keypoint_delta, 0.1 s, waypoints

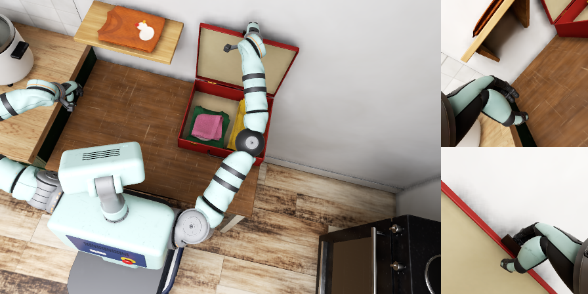R 207 812 780, 9 91 40, 21 -41 89, 33, tips 13 17 105, 18 62 105, 3 63 105. L -419 993 584, 0 100 0, -23 0 -97, 32, tips 13 -17 104, 18 -62 105, 3 -61 105. Base. Camera 2036, 11 92 38, 99 -12 0

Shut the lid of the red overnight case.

R500496503498503485501504495t500500500i500500500m500499500 L499500499500500496502499505t500500500i500500500m500500500 B500500500
